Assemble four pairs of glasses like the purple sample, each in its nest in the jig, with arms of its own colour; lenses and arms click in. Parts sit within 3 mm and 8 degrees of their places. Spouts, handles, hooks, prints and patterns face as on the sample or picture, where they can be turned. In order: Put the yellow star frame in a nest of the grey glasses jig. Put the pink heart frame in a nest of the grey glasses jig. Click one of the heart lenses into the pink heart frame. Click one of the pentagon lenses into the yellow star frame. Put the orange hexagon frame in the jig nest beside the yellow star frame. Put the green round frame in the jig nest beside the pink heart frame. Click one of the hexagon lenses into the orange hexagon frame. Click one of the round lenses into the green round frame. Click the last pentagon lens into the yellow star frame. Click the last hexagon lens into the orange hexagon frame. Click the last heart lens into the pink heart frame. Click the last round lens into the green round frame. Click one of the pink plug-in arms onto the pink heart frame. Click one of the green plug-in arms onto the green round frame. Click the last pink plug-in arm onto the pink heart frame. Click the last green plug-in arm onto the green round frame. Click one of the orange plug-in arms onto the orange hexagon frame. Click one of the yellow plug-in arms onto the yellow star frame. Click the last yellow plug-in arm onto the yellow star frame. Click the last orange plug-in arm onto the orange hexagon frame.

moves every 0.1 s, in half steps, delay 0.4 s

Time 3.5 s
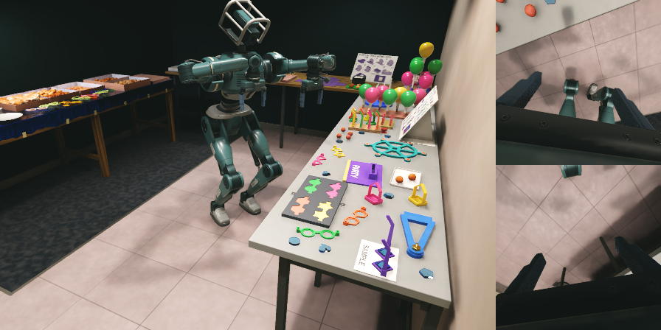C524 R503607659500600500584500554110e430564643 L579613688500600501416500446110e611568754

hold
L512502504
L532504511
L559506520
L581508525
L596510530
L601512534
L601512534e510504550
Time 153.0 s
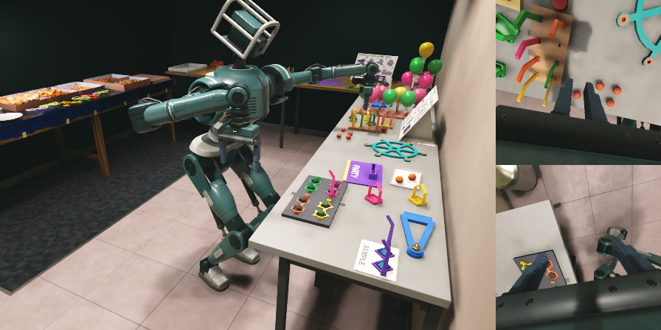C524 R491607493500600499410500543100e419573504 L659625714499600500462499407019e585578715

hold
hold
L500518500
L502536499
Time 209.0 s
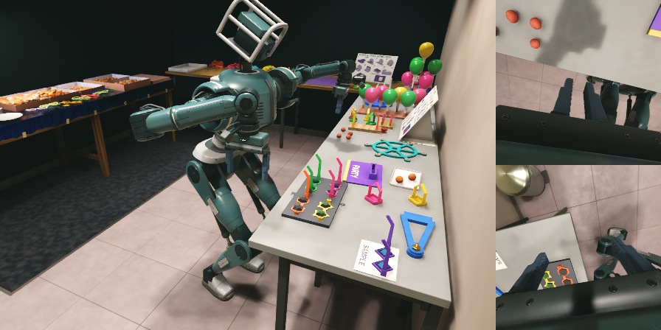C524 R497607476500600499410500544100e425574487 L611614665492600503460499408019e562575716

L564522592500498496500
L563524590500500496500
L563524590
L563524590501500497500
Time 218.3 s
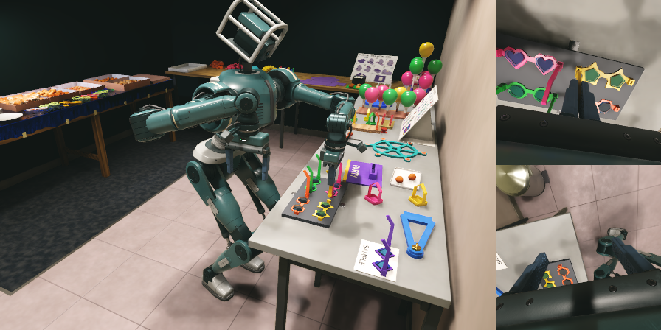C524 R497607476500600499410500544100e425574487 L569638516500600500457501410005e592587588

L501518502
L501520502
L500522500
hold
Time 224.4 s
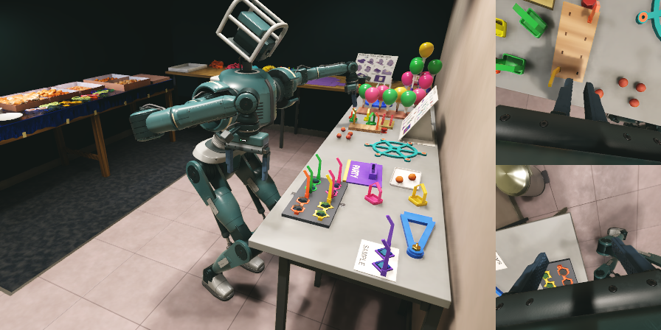C524 R497607476500600499410500544100e425574487 L653626734521597491462500407019e569580713

hold
hold
hold
hold
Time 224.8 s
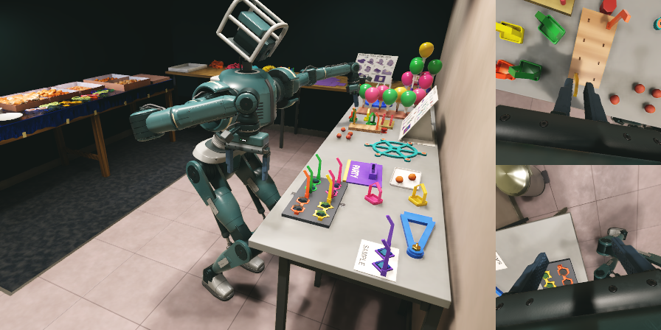C524 R497607476500600499410500544100e425574487 L655627738522597492462500407019e576579709

L502518499
L502538499499502498500
L500550500
L499552498
L499546498
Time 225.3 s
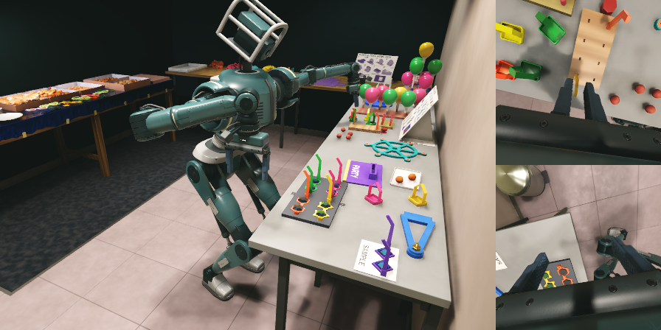C524 R497607476500600499410500544100e425574487 L655627738522597492462501407019e576580709

L500534500
L500520500
L502510499
hold
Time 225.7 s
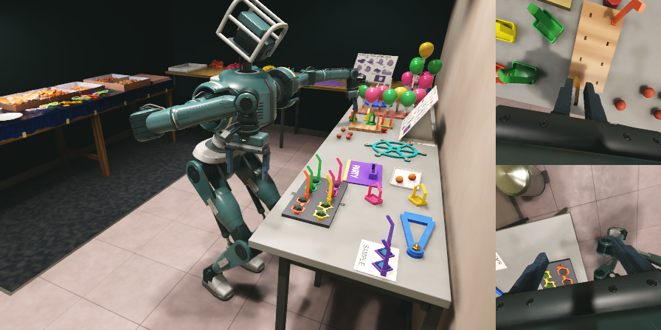C524 R497607476500600499410500544100e425574487 L655638738522597491462501408019e575581710

hold
hold
L500500500500500500481
hold
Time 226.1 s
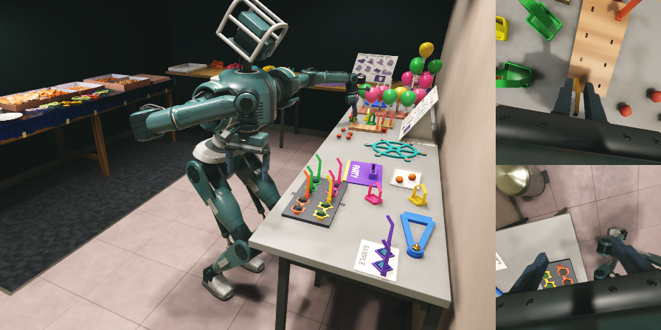C524 R497607476500600499410500544100e425574487 L655642738522597491461501408019e576582709

hold
hold
hold
hold
hold
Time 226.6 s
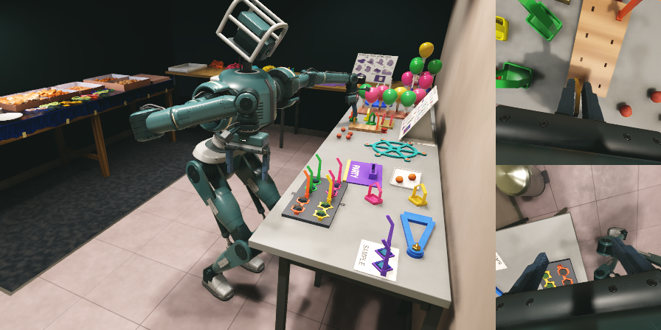C524 R497607476500600499410500544100e425574487 L655642738522597491461501408005e576582709

hold
L500480500
L498458497
L491442477
L486440455
L477454429500498500500e454504524
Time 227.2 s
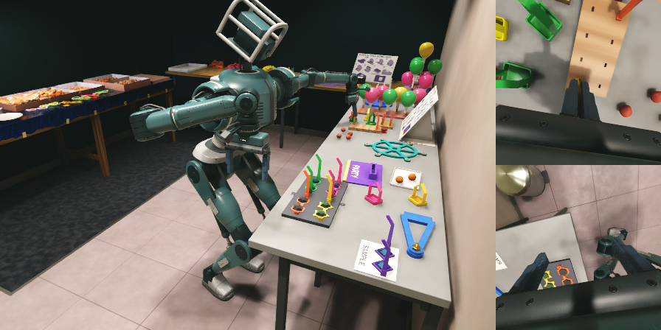C524 R497607476500600499410500544100e425574487 L656640738522597491461501408005e576581710

L472472409e446506524
L469482400498496501500e453500519
L467484398498494501500e463500513
L467486398498494501500
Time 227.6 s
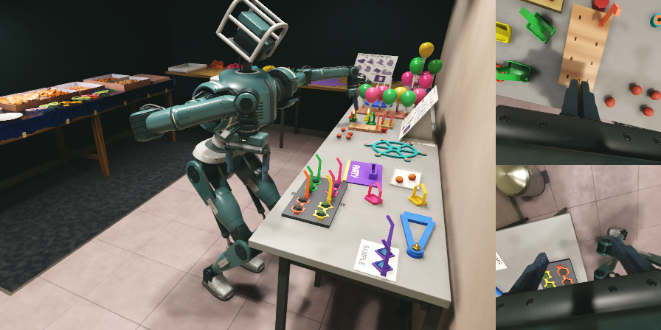C524 R496607476500600499410500544100e425574487 L652628726523597492463501407005e568580714

L469488397498494501500
L468492395498494501500
L468494395498496501500
L467494398497496499500
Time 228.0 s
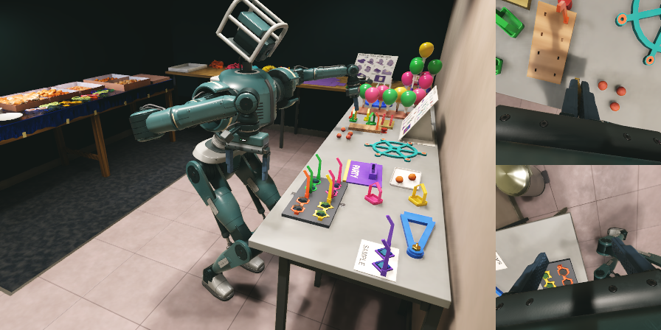C524 R497607476500600499410500544100e425574487 L646625707523597493466502406005e559581717

L467494398498494501500e511500498
L467494398498494501500e524504492
L469494397498494501500e531502490
L469494397498494501500e540498485
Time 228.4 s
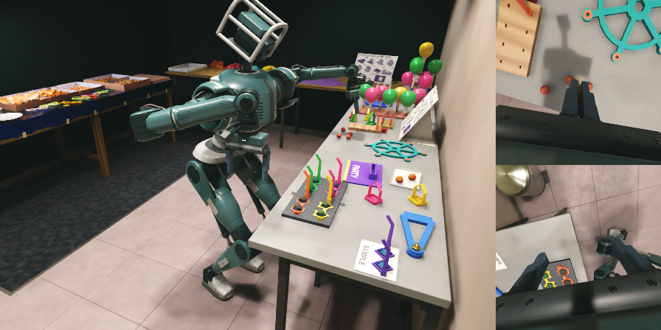C524 R497607476500600499410500544100e425574487 L640623685524597494470501405005e558579717

L469494397498494501500e548496479
L467494398500494500500e555498475
L467494398500494500500
L469494400
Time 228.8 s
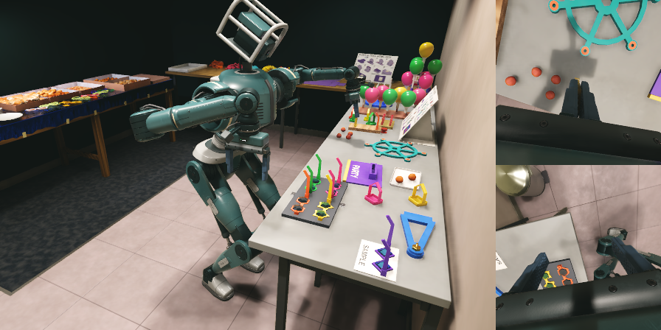C524 R497607476500600499410500544100e425574487 L634622663524597495474501403005e564579715

L469496404498496501500
L472496414
L478496427500498500500
L481496443
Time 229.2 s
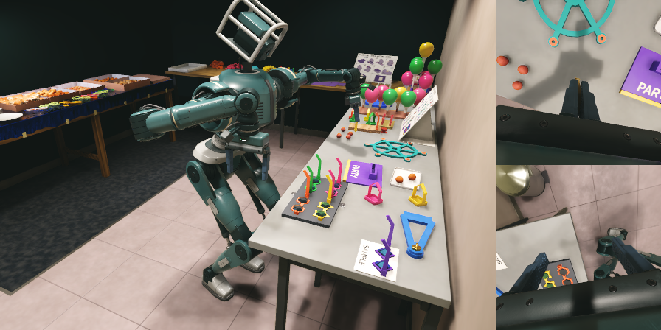C524 R497607476500600499410500544100e425574487 L627620641524597496478501402005e577579709

L486498459
L494498478
hold
hold
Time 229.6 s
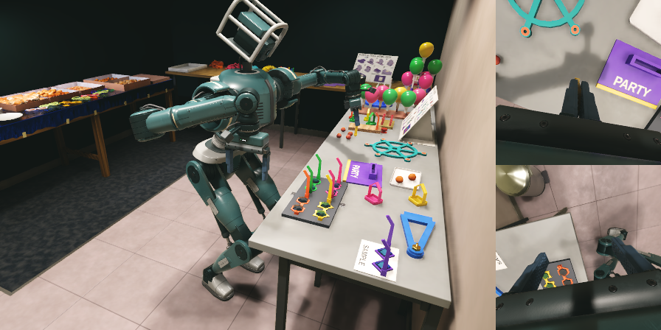C524 R497607476500600499410500544100e425574487 L622620624524597496480501402005e590579699

hold
B500500495
B499500482
B498500464
B497501449
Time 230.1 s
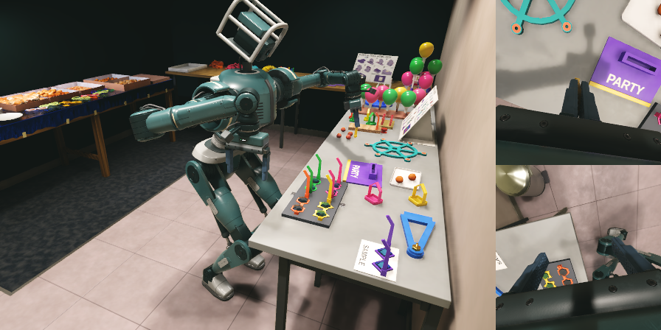C524 R497607476500600499410500544100e425574487 L621619622524597496480501402005e592579697

B496501441
B496500441
B497500449
B498500463
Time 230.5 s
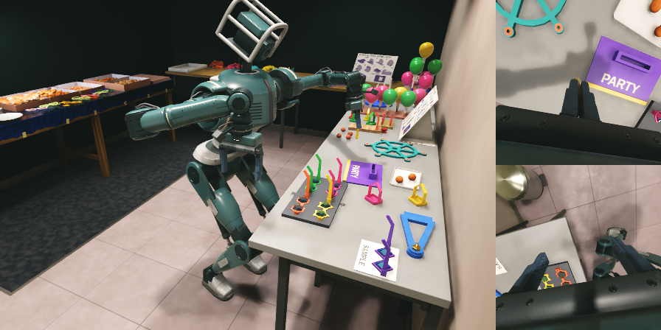C524 R484607477500600499414500552100e414574494 L622619611524597494471501404005e599579688

B499500482
hold
hold
hold
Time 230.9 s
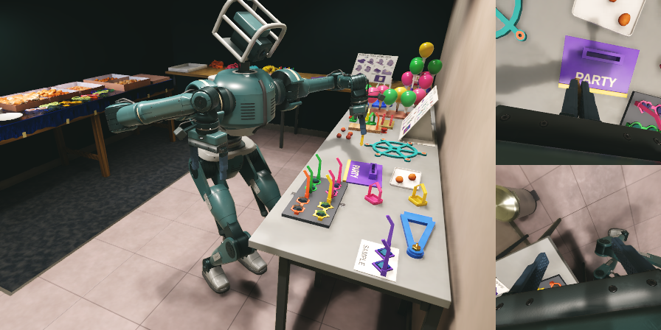C524 R463607480500600499423500564100e397574508 L620619592523597490457501410005e610579671

hold
hold
L492502479
L483504457
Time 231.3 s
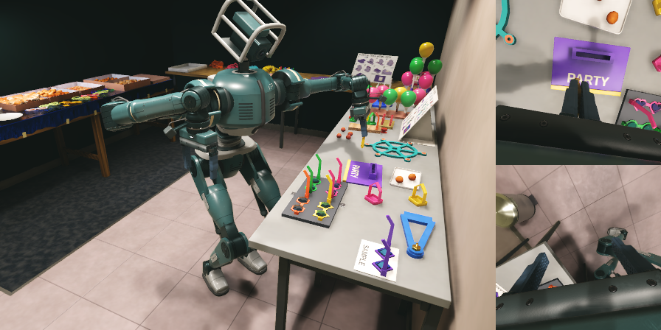C524 R463607480500600499424500565100e396574509 L620619591523597490456501410005e610579671

L474506431
L468506414
L463508403
L461508399
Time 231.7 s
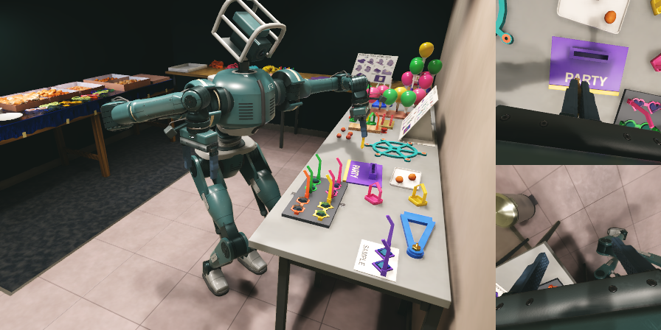C524 R462607480500600499424500565100e396574509 L618620585523597490456501410005e612579666

L460508398e516500385
L461508399
L459506399
L457508400
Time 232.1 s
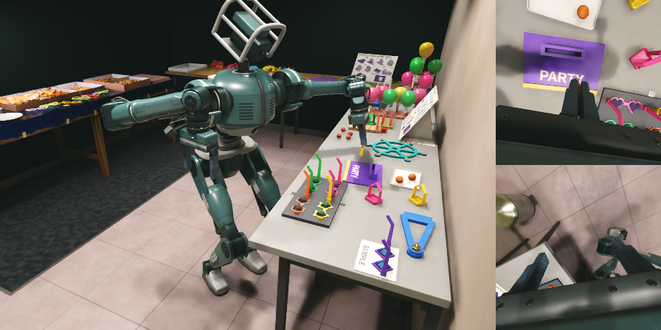C524 R462607480500600499424500565100e396574509 L611622567523597490456501410005e620580643

L453506402
L448506405
L442504409e465494402
L435504413
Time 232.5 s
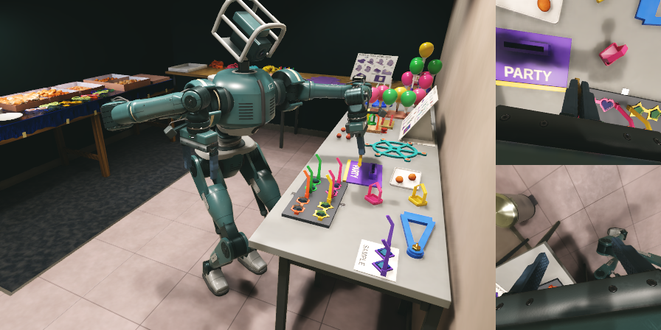C524 R462607480500600499424500565100e396574509 L601624542523597491456502410005e619581618

L429504419
L426510421
L425514424
L424518422e434502423
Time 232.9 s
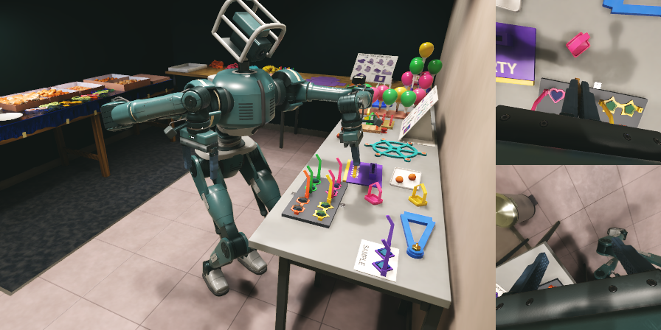C524 R462607480500600499424500565100e396574509 L591624525523597491456502410005e612580596

L428520425e430498428
L429522426
L435520432
L443518441
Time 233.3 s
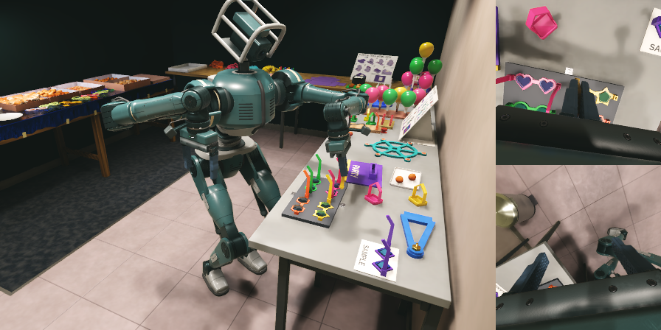C524 R462607480500600499424500565100e396574509 L575627508523597491456502410005e599581578

L456516455
L467512466
L484506482
hold
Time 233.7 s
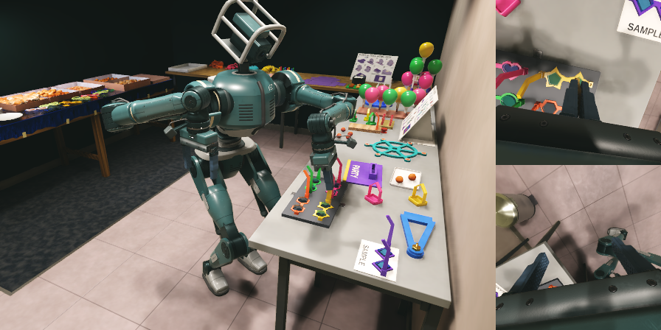C524 R462607480500600499424500565100e396575509 L561632493523597490456502410005e583582565

hold
hold
L503510501
L503522501497498499500
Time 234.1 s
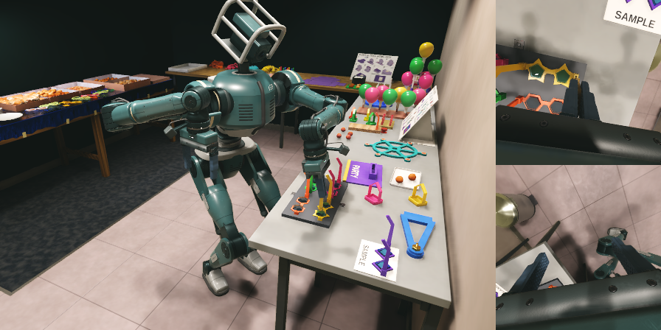C524 R462607480500600499424500565100e396575509 L556633489523597490456501410005e577583562

L503526501
L503522501
L500518500
L500514500
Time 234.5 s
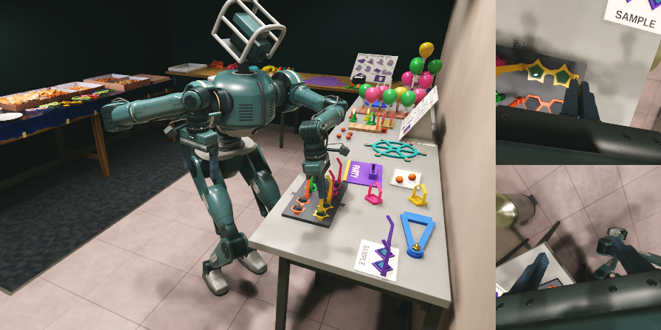C524 R462607480500600499424500565100e396575509 L557636489523597489456501410005e577584562

L500514500
L502516499
L502518499
L502518499
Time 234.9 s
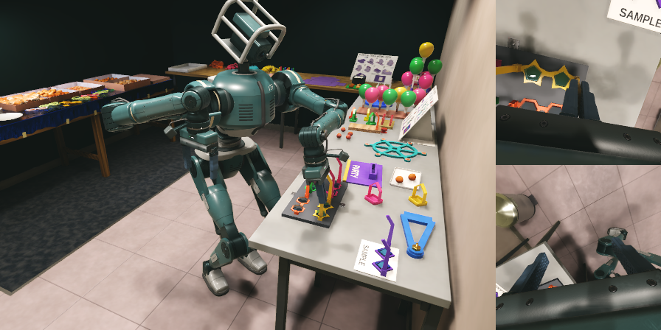C524 R462607480500600499424500565100e396575509 L557640489523597489457500410005e577586562

L502518499
hold
hold
L500508500
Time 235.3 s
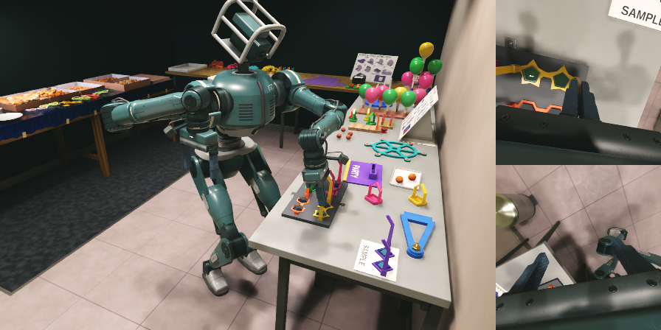C524 R462607480500600499424500565100e396575509 L557641489523597489457500410005e577587562

L500500500
L500498500
L500498500500500500514
hold
hold
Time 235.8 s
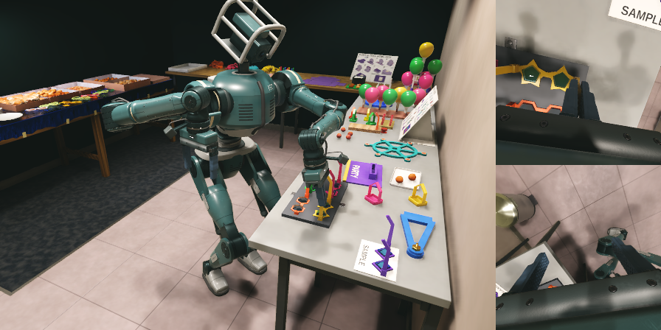C524 R462607480500600499424500565100e396575509 L557641489523597489457500410005e577587562

hold
L500496500
L500478500
L501456502
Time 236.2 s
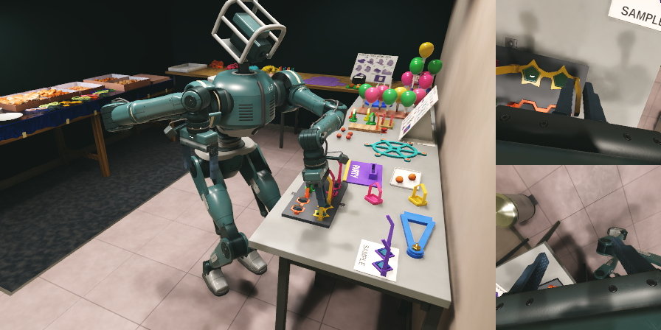C524 R462607480500600499424500565100e396575509 L557641489523597489457500410019e577587562

L503428505
Re502500499 L507408512e513448506
L518406533e535448518
L531418554e552458531
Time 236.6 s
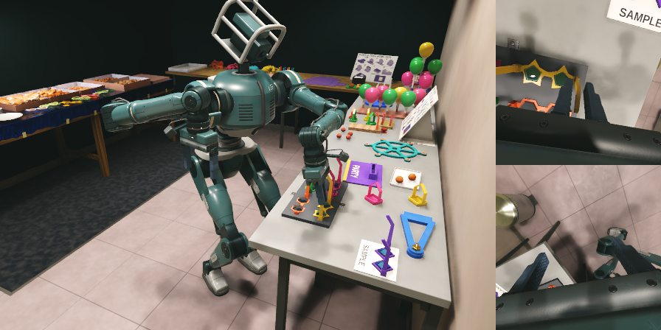C524 R462607480500600499424500565100e396575509 L557636489523597489457500410019e578585562

L543442570499500498500e568470545
L550462584e581470563
L555480593501498497500e583474573
L555496597501498497500e575470580
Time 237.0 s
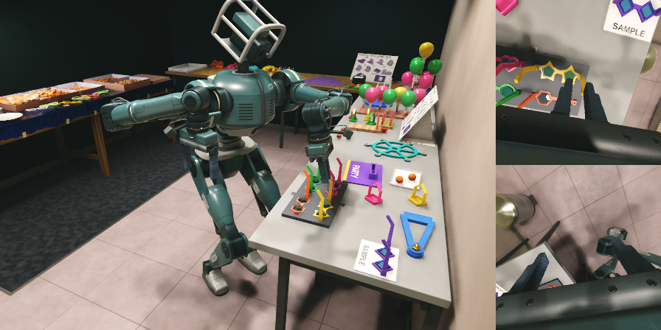C524 R462607480500600499424500565100e396575509 L561617495523597489457500410019e584575566

L554502596e569480585
L555500597501498497500e564492588
L555502597
L557504596501500497500
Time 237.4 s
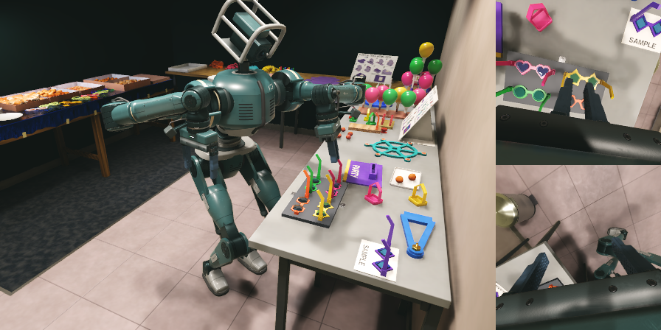C524 R462607480500600499424500565100e396575509 L571612514525596488457500410019e601569581

L557502596499500498500
L556502595499498498500
L557502596501498497500
L557502596500498496500e521508614
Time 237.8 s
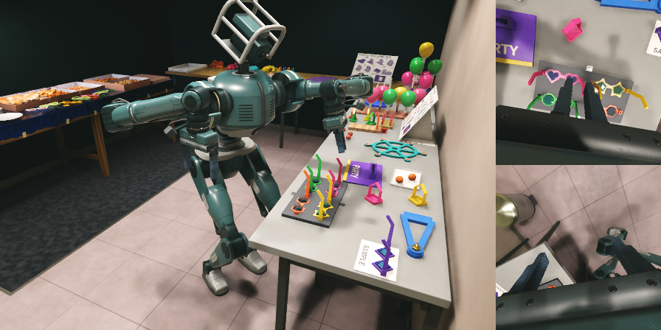C524 R462607480500600499424500565100e396575509 L583612535527595487457500410019e613569601

L554502596e511508618
L554500596501500497500e502514621
L555500593501500497500e491516623
L556500595500498496500
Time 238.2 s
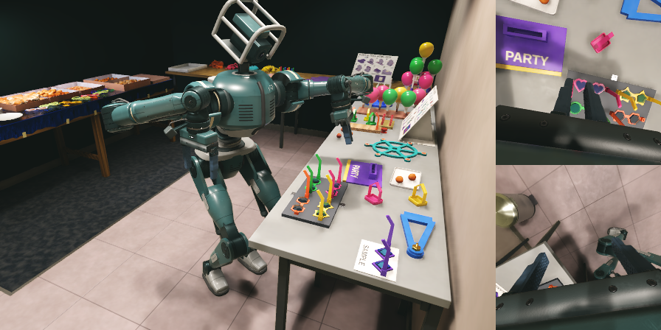C524 R462607480500600499424500565100e396575509 L595612555529595486458500409019e620571625

L554500596
L553500594499498498500
L556500595499498498500
L556500595500500496500
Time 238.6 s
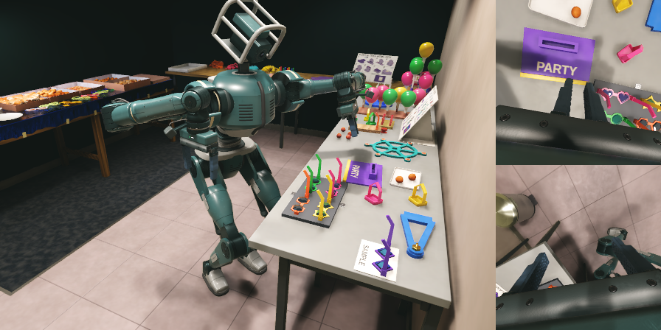C524 R462607480500600499424500565100e396575509 L606612576532594486459500409019e618575652

L557500596500500496500
L556500595500498496500
L556500595
L556500595499498498500
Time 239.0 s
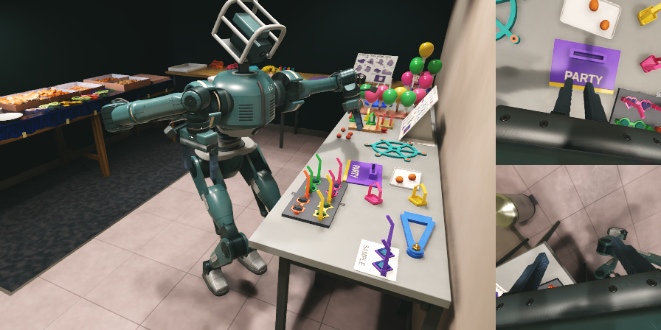C524 R462607480500600499424500565100e396575509 L617612597533593485459500409019e605580677

L554500596498500497500e425520553
L555500597500500496500e434522541
L556502595500498496500e441520534
L556504595e450514526
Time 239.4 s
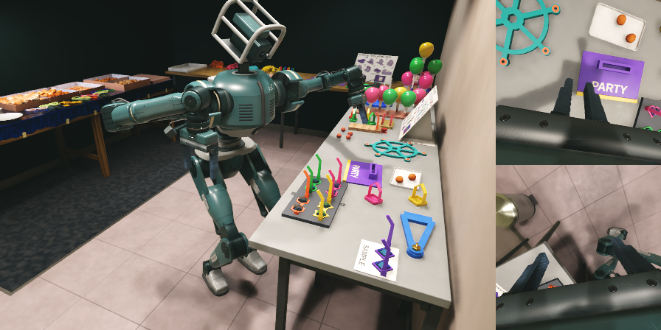C524 R462607480500600499424500565100e396575509 L630612620535592484460500408019e589584694

L554506596500500496500e456516520
L553508594500500496500e463512516
L555512593e473512510
L555514593498498497500
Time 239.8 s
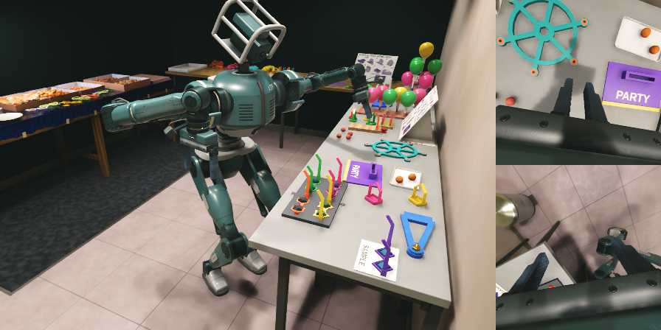C524 R462607480500600499424500565100e396575509 L641612638537591484461500408019e575588702

L555518593
L553520594500498496500
L555520593e502508499
L555520593500500496500e513510494
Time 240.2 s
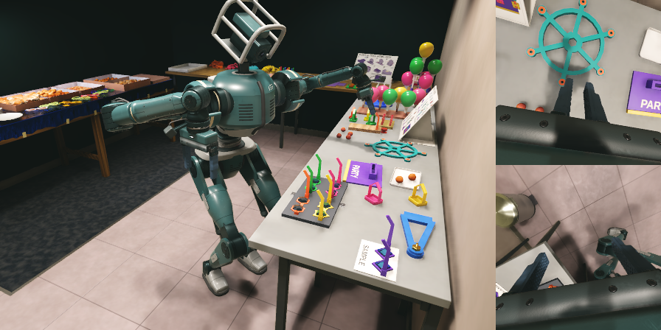C524 R463607480500600499424500565100e396574509 L652614658539590483461500408019e569590704

L555518593
L554518591501498497500
L554520591501498497500
L556520590
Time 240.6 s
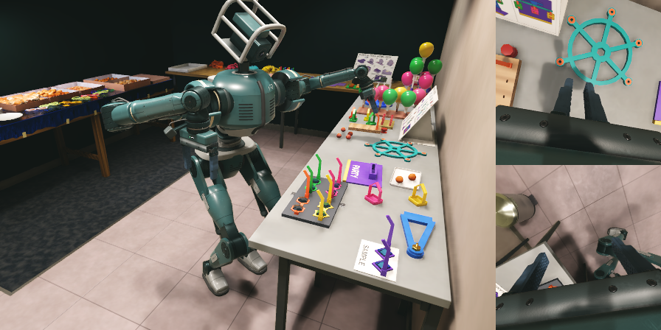C524 R462607480500600499424500565100e396575509 L663619679542589482461500408019e570592703

L551518583
L545514573
L536510558
L528508541
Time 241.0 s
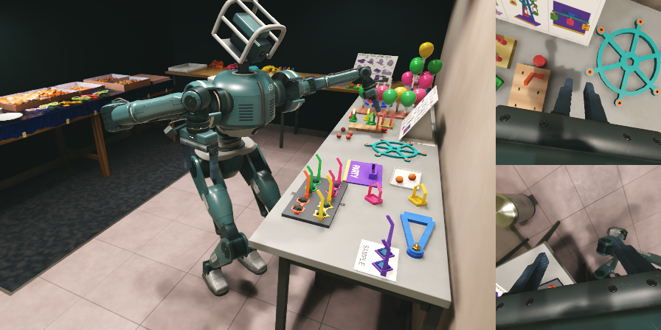C524 R462607480500600499424500565100e396575509 L675623701543589482462500408019e578590700

L518504522
hold
hold
hold
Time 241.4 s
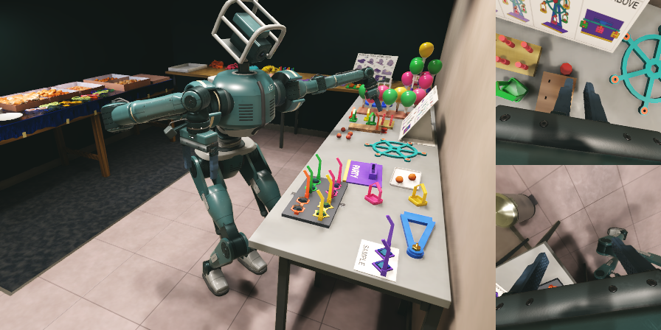C524 R462607480500600499424500565100e396575509 L682626713543589482462500408019e589587694

L499520498
L497540499
L498554501
L500556500
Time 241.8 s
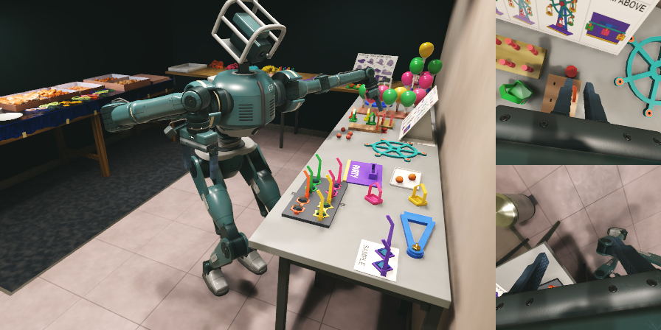C524 R462607480500600499424500565100e396575509 L682626713543588482462500408019e591586692

L500548500
L500536500
L500520500
L500510500
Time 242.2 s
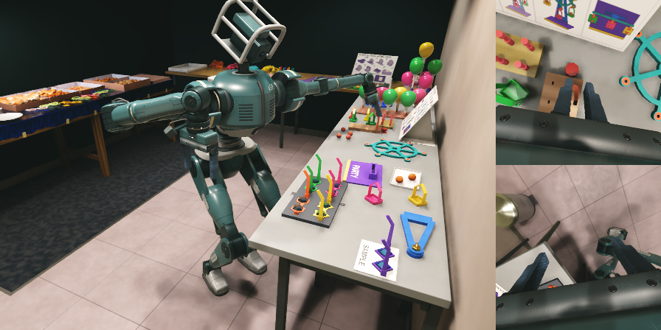C524 R462607480500600499424500565100e396575509 L682636713543588482462500408019e590590693

hold
hold
L500500500500502500481
hold
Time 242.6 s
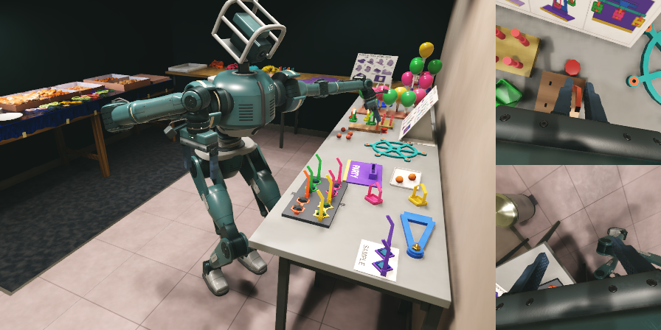C524 R462607480500600499424500565100e396575509 L682641713543588482462500408019e590592692

hold
hold
hold
hold
